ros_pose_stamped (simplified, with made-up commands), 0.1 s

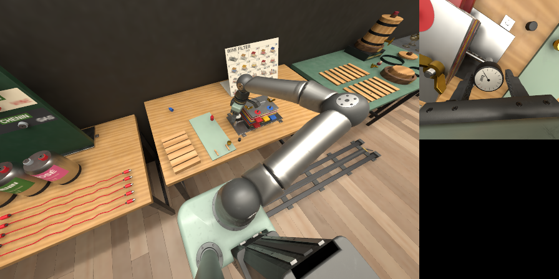R 448 -250 73, 3 2 -100, -58 81 0, 59. Base. Camera -3 121 677, 51 -23 -83, -41 -91 0
pose: {position: {x: 0.4480, y: -0.2499, z: 0.0733}, orientation: {x: -0.307, y: 0.951, z: 0.006, w: 0.016}}
gripper: {position: 0.0586}
base: {forward: 0.0000, left: 0.0000, turn_left: 0.000}

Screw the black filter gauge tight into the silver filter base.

pose: {position: {x: 0.4458, y: -0.2478, z: 0.0723}, orientation: {x: -0.521, y: 0.853, z: 0.010, w: 0.014}}
base: {forward: 0.0000, left: 0.0001, turn_left: 0.000}
